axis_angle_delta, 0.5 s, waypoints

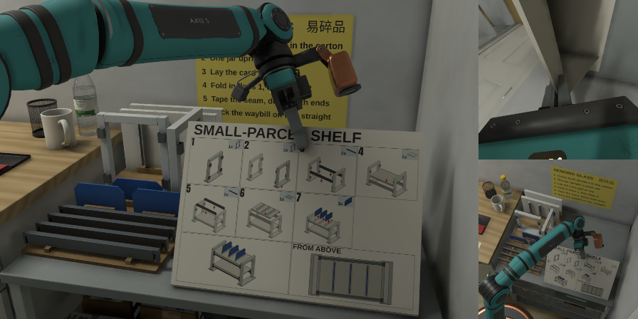R 688 -150 242, -24 -54 -80, 77 40 -50, 3. Base. Camera 33 -552 509, 71 60 -36, 64 -77 -2

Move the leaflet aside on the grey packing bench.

position: -0.7 0.2 5.2; rotation: -0.05 0.04 1.00 8.5; gripper: 0.0
base: 0.0 0.0 0.0
